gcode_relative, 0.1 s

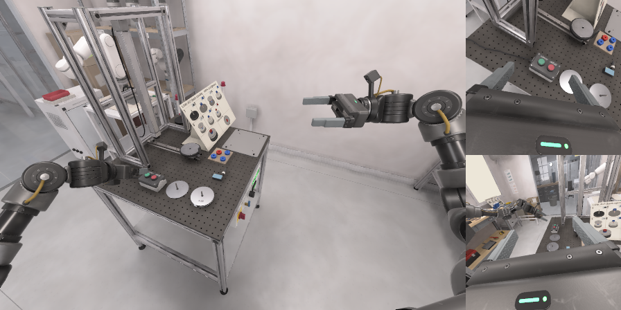R 547 -331 1239, 29 95 -7, 96 -29 3, 110. L 711 274 966, 71 -18 -68, -25 -97 -2, 110. Base. Camera 134 -18 1476, 74 -16 -65, -21 -98 0

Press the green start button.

T1 G91 G1 X-0.3 Y-0.2 Z0.4
T2 G91 G1 X4.7 Y-1.3 Z-4.2 A0.0 B0.7 C0.5 S110.0
